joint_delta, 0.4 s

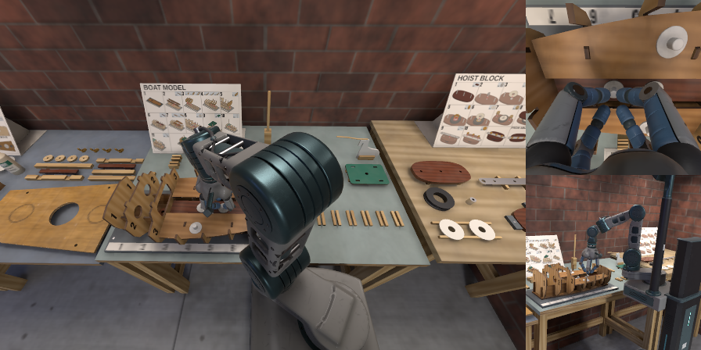R joints -57 16 -8 134 6 50 -8, 374 297 78, 10 0 -100, 71 70 7, 20, tips 0 -19 157, 19 0 157, 0 20 157, -20 0 158. Torso joints 579. Base. Head 0 52. Camera 15 163 665, 62 0 -78, 0 -100 0

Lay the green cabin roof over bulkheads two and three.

R537515491474493534493525t500483500i518500500m500518500r483500500
